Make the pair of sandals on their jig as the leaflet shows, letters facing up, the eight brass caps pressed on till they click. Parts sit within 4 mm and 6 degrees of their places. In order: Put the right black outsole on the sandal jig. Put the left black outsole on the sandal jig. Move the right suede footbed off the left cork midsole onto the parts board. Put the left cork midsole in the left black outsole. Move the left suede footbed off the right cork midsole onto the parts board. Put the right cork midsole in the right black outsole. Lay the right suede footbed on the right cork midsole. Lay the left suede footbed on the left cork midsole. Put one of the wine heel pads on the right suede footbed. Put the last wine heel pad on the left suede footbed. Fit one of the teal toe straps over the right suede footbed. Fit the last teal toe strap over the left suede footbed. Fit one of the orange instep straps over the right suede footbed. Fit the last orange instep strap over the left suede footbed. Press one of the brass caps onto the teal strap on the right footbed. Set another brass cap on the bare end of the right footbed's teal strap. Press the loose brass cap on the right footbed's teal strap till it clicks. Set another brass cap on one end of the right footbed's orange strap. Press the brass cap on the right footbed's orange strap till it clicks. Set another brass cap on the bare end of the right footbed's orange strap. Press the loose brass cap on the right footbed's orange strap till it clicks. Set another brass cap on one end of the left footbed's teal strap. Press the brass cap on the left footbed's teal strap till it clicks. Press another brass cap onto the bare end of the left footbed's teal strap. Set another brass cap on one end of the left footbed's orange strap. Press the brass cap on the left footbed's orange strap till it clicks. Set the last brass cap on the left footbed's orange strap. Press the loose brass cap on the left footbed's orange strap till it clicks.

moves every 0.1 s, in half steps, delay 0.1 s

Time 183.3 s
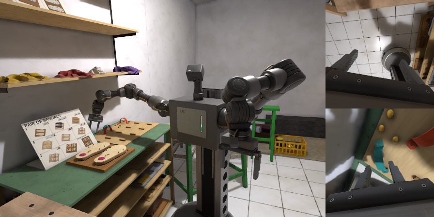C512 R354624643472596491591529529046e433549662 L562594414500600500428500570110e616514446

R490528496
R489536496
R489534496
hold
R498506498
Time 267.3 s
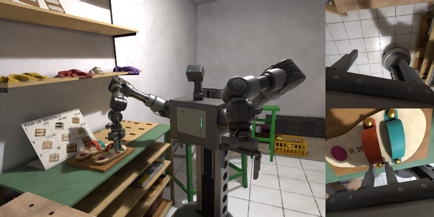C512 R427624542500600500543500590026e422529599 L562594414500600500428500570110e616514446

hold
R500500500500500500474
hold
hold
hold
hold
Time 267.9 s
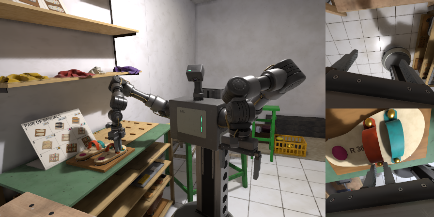C512 R427624542500600500543500590005e422529599 L562594414500600500428500570110e616514446

hold
hold
R500506500
R500512500
hold
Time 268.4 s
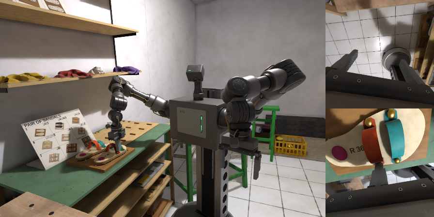C512 R427625542500600500543500590000e421530598 L562594414500600500428500570110e616514446

hold
R500512500
R500520500
R500526502
R500532500
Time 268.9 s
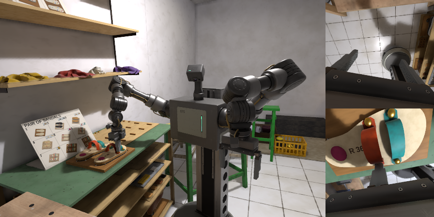C512 R427625542498600499543501590000e421530598 L563594414500600500428500570110e616514446

hold
hold
hold
R500512502
R500488502e501498508
R500460502e507484515
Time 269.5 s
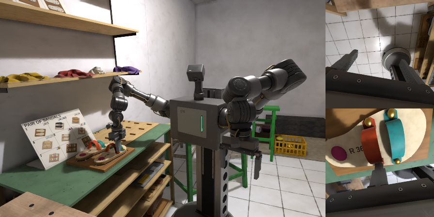C512 R427625542499600500543501590000e421529598 L562594414500600500428500570110e616514446

R499432506500500498528e516470525
R494424535500504498500e519466552
R486436569500510500500e516478582
R476464603500516500500
R470492625500518500500e511506622
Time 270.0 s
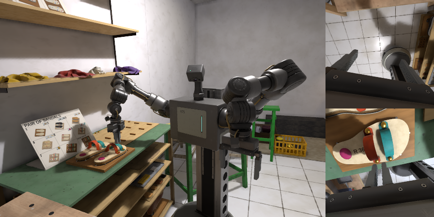C512 R425611550500600500547500588026e425524614 L562594414500600500428500570110e616514446

R469508631500518500500e524504622
R471514633502520500500e535498618
R473514631502520500500e542502611
R473514631502520500500e546508607
R471516633502518500500e554504599
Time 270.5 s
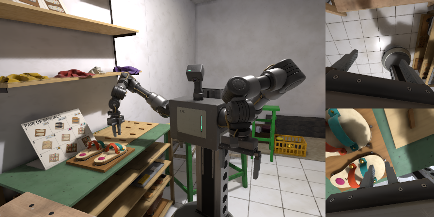C512 R417613582500600500561500580028e433526643 L562594414500600500428500570110e616514446

R469516633502520500500e560498587
R469514635502520500500e561500582
R471512635502520500500e555516581
R471514635502520500500e556502562
R468514637502520500500e557492548
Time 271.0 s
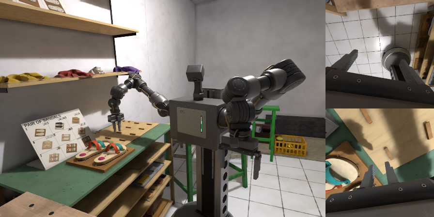C512 R409617617501600499574500568028e446529664 L562594414500600500428500570110e616514446

R468514639502520502500e552492539
R468512637502520502500
R468512637502520502500
R468512637502520500500
R468512639504520501500
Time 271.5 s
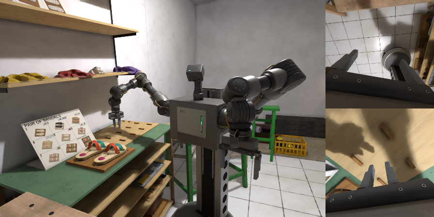C512 R403620647501600499583500556028e456529672 L562594414500600500428500570110e616514445

R468512639504520501500
R471512635502520502500
R469512635502520502500
R468512637504520503500
R468512639504522501500
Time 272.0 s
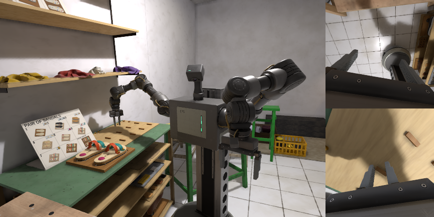C512 R395624679501600499591500542028e454534674 L562594414500600500428500570110e616514445

R468512639502520500500
R468512637502520500500
R471510633504520503500
R471510623504518503500
R476506603504514503500
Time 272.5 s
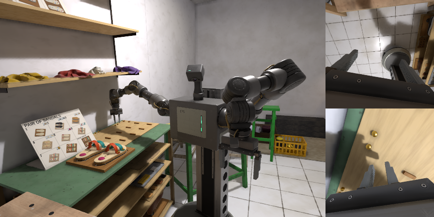C512 R388628711500600499597500525028e438551668 L562594414500600500428500570110e616514446

R482504580504510501500
R490498545
R497496520502502500500
hold
hold
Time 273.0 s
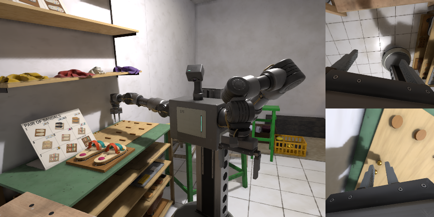C512 R385629724500600500598500520028e433566668 L562594414500600500428500570110e616514446

hold
R500500502
R500502502
R500516500
R500530498
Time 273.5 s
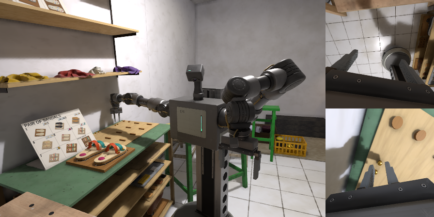C512 R385629724500600500598500520028e433566668 L562594414500600500428500570110e616514446

R500538498
R500536500
R500522500
hold
hold
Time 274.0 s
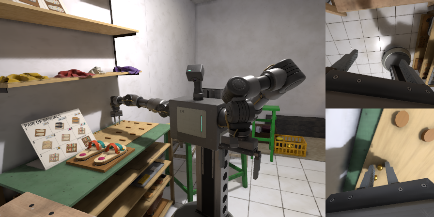C512 R385636724500600500598500520028e433569668 L562594414500600500428500570110e616514446

R500498500500500500472
hold
R500500500
hold
hold
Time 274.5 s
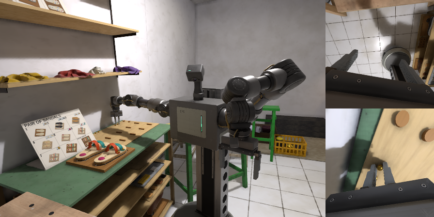C512 R385636724500600500598500520013e433569668 L562594414500600500428500570110e616514446

hold
hold
hold
R500476490
R499452473500498502500
R494444438500490502500
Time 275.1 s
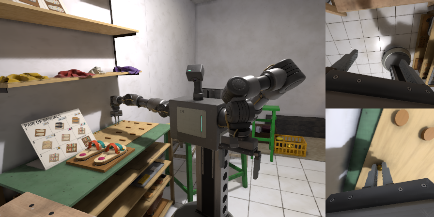C512 R384631721499600500598501520013e433564667 L562594414500600500428500570110e616514446

R494456404500482500500
R492466381500478498500
R492474373500476498500
R492480371498476498500
R490482370498474500500
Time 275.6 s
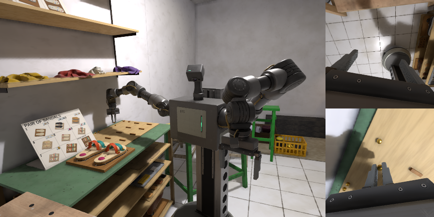C512 R383624694500600501593500537013e441541666 L562594414500600500428500570110e616514446

R490482370498476500500e515452484
R490480370498476500500
R490480370498476500500
R488482368498476500500
R488482368498476500500
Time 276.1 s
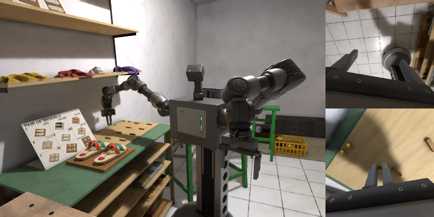C512 R380619663500600501583500556013e442531661 L562594414500600500428500570110e616514445

R490482370498476500500
R490482370498476500500
R490482370498476500500
R488480370498476500500
R490482370498476500500
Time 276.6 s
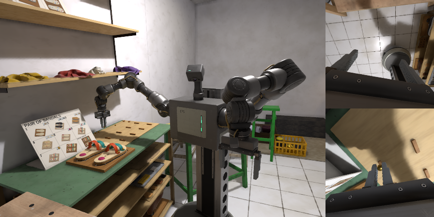C512 R377614628500600501568500573013e436525648 L562594414500600500428500570110e616514446

R490488370498476500500
R490496368498476500500
R490506370498476500500
R488514370498476500500
R489518378498478500500
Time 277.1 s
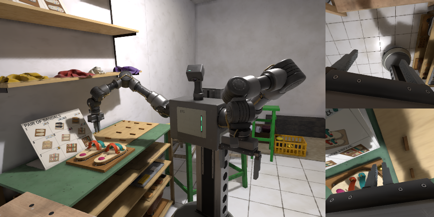C512 R376614599500600501553500585013e429523628 L562594414500600500428500570110e616514446

R490520391500480500500
R492526415500484500500
R493532444498490502500
R497524473
hold
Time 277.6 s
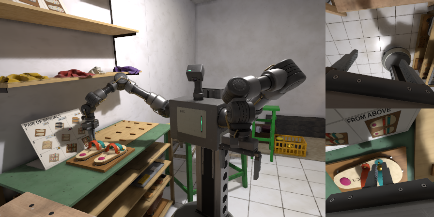C512 R374620580500600500543500590013e424525614 L562594414500600500428500570110e616514446

hold
hold
hold
R500508500
R500516500
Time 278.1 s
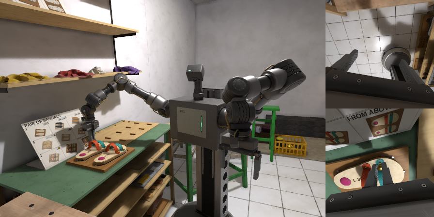C512 R374621580499600500543500590013e424526615 L562594414500600500428500570110e616514446

R500522500
R500522500
R500520500
R500516500
R500514500
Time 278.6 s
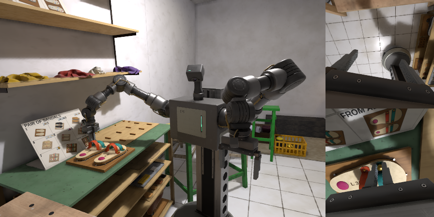C512 R374626580500600500543500590013e422528615 L562594414500600500428500570110e616514446

R502514500
R500512500
hold
R500504500500500498500
hold
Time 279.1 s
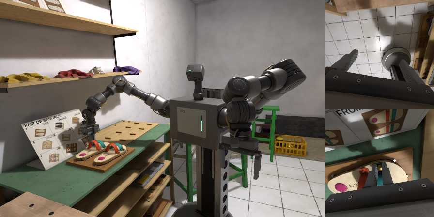C512 R374627580500600500543500590013e422529614 L562594414500600500428500570110e616514445

hold
hold
R500502500
R500500500500500500513
hold
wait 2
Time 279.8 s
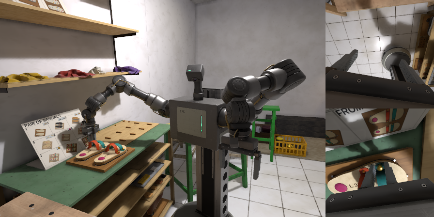C512 R374627580500600500543500590026e422529614 L562594414500600500428500570110e616514446

R500498500
R498488502
R498480502
R498480500
R500488500
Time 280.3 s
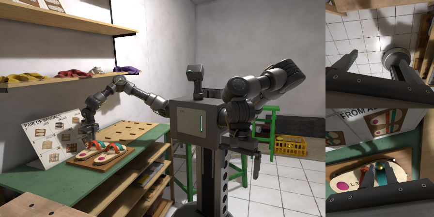C512 R374624580500600500543500590026e423528614 L562594414500600500428500570110e616514446

hold
hold
R500500500500500500474
hold
hold
hold
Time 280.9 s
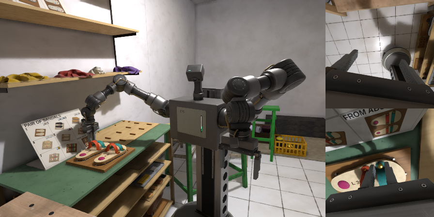C512 R374624580500600500543500590010e423527614 L562594414500600500428500570110e616514446

hold
hold
hold
R500506500
R500512500
R500512500
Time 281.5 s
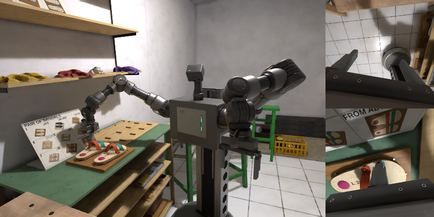C512 R374625580500600500543500590000e422528614 L562594414500600500428500570110e616514446

hold
hold
R500510502
R500518502
R500524502
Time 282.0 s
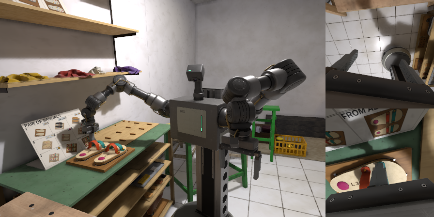C512 R374625580499600500543501590000e422528614 L562594414500600500428500570110e616514445

R500532502
hold
hold
hold
R500510502
R502488502
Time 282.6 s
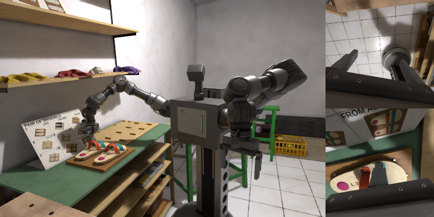C512 R374625580499600500543501590000e422529614 L563594414500600500428500570110e616514445

R502462513
R503440527500502500528
R506438562500512500500
R508452595500520500500
R506470621500524500500
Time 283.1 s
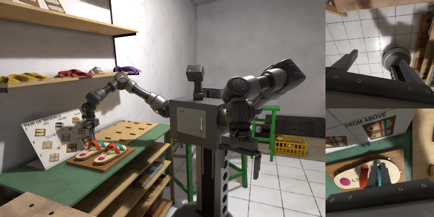C512 R374615588500600500547500588022e427523622 L562594414500600500428500570110e616514446

R506480629500524500500
R507488633500526500500
R510496632502528500500
R510508632502526500500
R507518633502526498500
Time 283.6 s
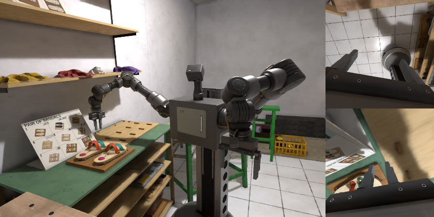C512 R376612622499600500567501574028e435524644 L562594414500600500428500570110e616514446

R505524633502526498500
R505526633502528500500
R508524631502526500500
R510522632500526500500
R510522632500526500500
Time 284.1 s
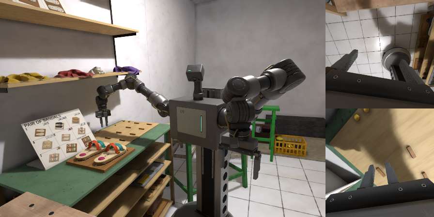C512 R378617652500600500580500560028e439531658 L562594414500600500428500570110e616514445

R507524633502526500500
R508524631502526500500
R505522633502526500500
R505522633502528500500
R508522631502526500500
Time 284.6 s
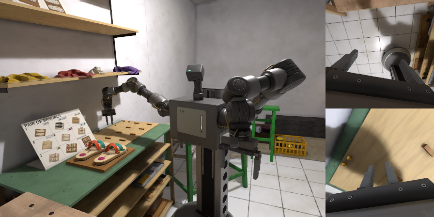C512 R380623687500600499593500538028e439540664 L562594414500600500428500570110e616514445

R507524625502526500500
R506522617502524500500
R503516598502520500500
R504510574502514500500
R503504541
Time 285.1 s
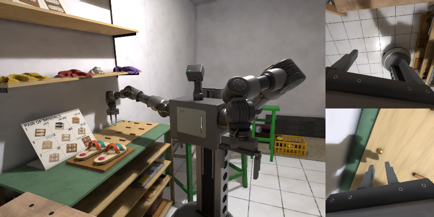C512 R381628713500600499598500520028e432557664 L562594414500600500428500570110e616514446

R501502516
hold
hold
hold
R500516498
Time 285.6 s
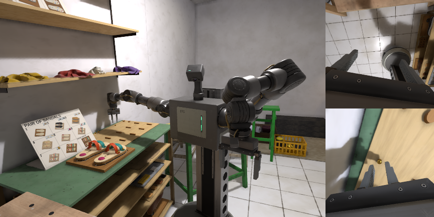C512 R381629715500600500598500520028e431559664 L562594414500600500428500570110e616514446

R500532498
R500540498
R498534498
R500522498
R500508500
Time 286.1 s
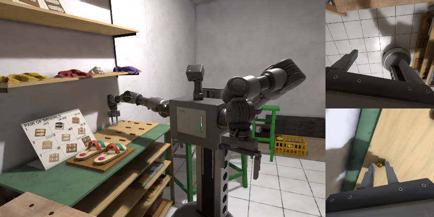C512 R381636714500600500598500520028e431563665 L562594414500600500428500570110e616514446

hold
R500498500500500500472
hold
R500500500
hold
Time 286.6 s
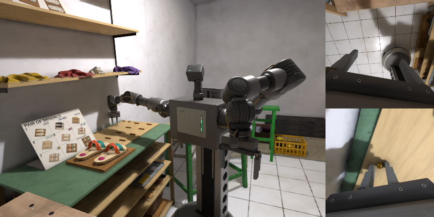C512 R381636714500600500598500520014e431563665 L562594414500600500428500570110e616514446

hold
hold
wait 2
R504474489
R509452473500498500500
R515450450502492500500
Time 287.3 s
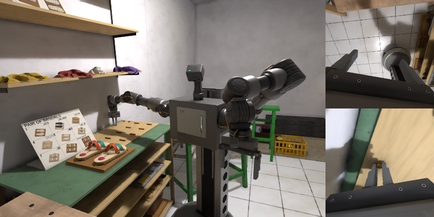C512 R381634713500600500598500520013e432558665 L562594414500600500428500570110e616514446

R524466429500488500500
R531478416500484498500
R537484401498480498500
R540486385500476498500e575440535
R542486373500476500500e563442521
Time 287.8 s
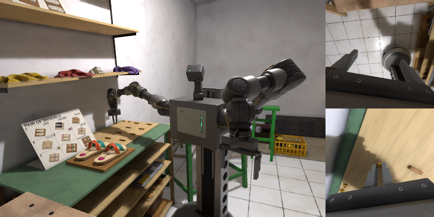C512 R389626691500600501594500534013e448543674 L562594414500600500428500570110e616514446

R543486369498476500500e547454510
R540488365498476500500
R533490368498476500500
R529490367498476500500e498480487
R525490366498476498500e484474473
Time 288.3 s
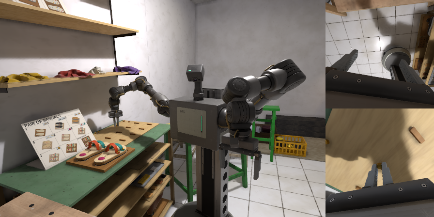C512 R397623662499600501586500551013e455535675 L562594414500600500428500570110e616514446

R522490364498476498500e473478467
R518490361496476497500
R514490362496476497500
R510492362498476498500
R505492363498476498500
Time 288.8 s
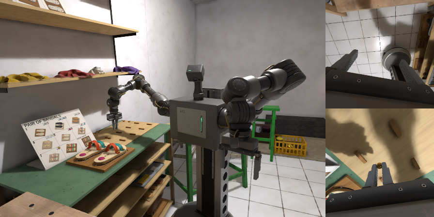C512 R402620630499600501574500568013e446531665 L562594414500600500428500570110e616514446

R500492360498476498500
R496490359498476500500e446468403
R494490361498476500500e452460390
R490490360496476497500e455468387
R487492364496476497500e459478385
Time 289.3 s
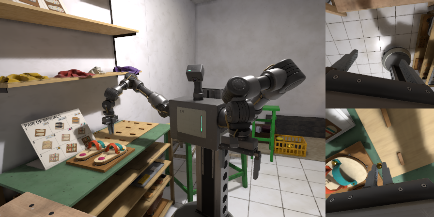C512 R401617597499600502558499581013e433524641 L562594414500600500428500570110e616514446

R484494369496476497500e467482385
R484500382498480498500e476486392
R488518415498486500500
R495532446498492500500
R497528479
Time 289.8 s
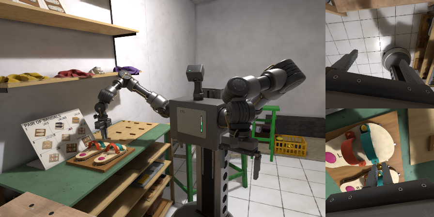C512 R398617570499600501544499590013e427522619 L562594414500600500428500570110e616514446

hold
hold
R500500498
hold
R500506498
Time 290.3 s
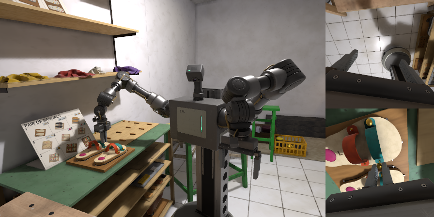C512 R398620568500600500543500590013e426523618 L562594414500600500428500570110e616514446

R500512500
R502520500
R502522500
R502520500
R500518500
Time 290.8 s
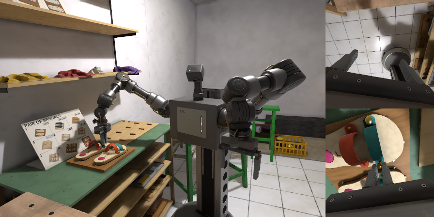C512 R398624568500600500543500590013e425525617 L562594414500600500428500570110e616514446

R500516502
R500516502
R500514500
hold
hold
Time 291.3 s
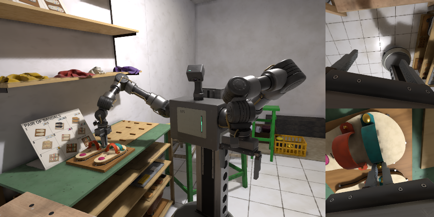C512 R398627568500600500543500590013e424526617 L562594414500600500428500570110e616514446

hold
R500502500
R498502500500500500513
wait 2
R500500500
R502496500
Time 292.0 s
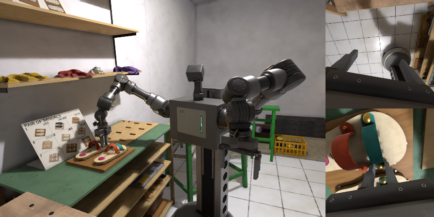C512 R398627568500600500543500590026e424527617 L562594414500600500428500570110e616514446

R502486500
R502480498
R502482498
R502490500
R500496500
